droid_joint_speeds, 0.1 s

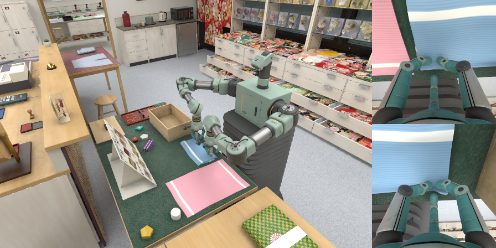R joints 91 52 -106 136 -130 95 0, 345 -222 25, 0 0 -100, -56 -83 0, 18, tips 0 -13 146, 12 7 147, -22 13 146. L joints 77 8 -89 114 -140 116 3, 355 -40 26, 0 0 -100, 44 -90 0, 31, tips 0 14 147, 11 -7 147, -38 -22 147. Torso joints 305. Base. Camera 998 865 972, -39 -74 -55, -87 49 -4

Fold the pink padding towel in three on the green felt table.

[0.00, 0.00, 0.00, 0.00, 0.00, 0.00, 0.00, 0.84, 0.000, 0.000, 0.000, 0.000, 0.000, 0.000, -0.013, 0.007, 0.003, 0.00, 0.00, 0.00, 0.00, 0.00, 0.00, 0.00, 0.78, 0.000, 0.000, 0.000, 0.000, 0.000, 0.000, 0.000, 0.000, 0.000, 0.000, 0.000, 0.000, 0.00]
